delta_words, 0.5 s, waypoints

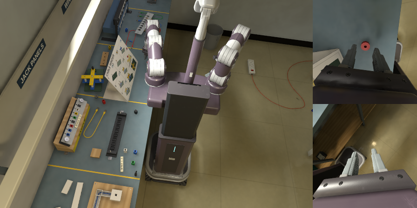R 466 1360 1229, -33 87 38, 76 1 65, 36. L 23 1499 1498, 0 100 0, 88 0 -47, 44. Base. Camera 1553, 5 82 57, 100 -6 0

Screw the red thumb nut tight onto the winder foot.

R right 0 L down 37 near 1 tipaway 0
